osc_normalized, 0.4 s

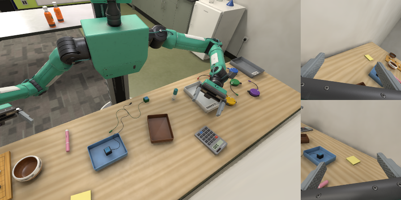R 409 -503 1035, 80 59 -12, 58 -71 40, 110. L 609 233 1061, 59 -79 -14, -75 -60 27, 110. Camera 860 -180 1542, -58 31 -75, 41 91 6

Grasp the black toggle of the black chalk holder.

[0.001, 0.000, 0.235, 0.000, 0.000, 0.000, -1.00, 0.000, 0.000, 0.000, 0.000, 0.000, 0.000, -1.00]
